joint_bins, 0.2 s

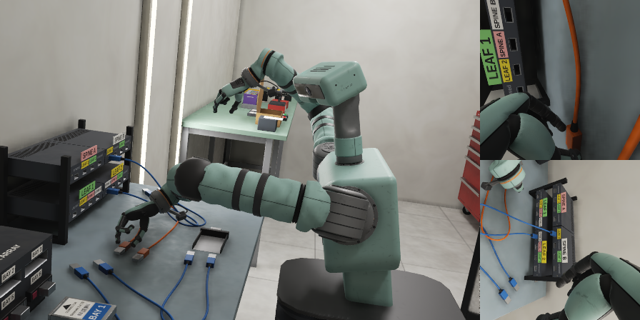R joints 95 108 -37 119 128 -100 30, 443 -353 321, 28 -41 -87, 83 56 0, 27, tips 13 12 105, 13 66 106, 5 37 62. L joints 108 21 -96 80 92 -121 105, 595 44 19, 7 70 -71, -100 10 -1, 17, tips 13 -18 105, 13 -59 106, 5 -37 63. Torso joints 168. Base. Camera 204 1256 561, 10 -97 -23, -98 -13 11

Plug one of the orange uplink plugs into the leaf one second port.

128 128 128 128 128 128 128 84 128 128 128 128 128 128 128 128 128 127 127 127 127 126 129 128 33 128 126 128 128 131 128 128 128 128 128 128 128 128
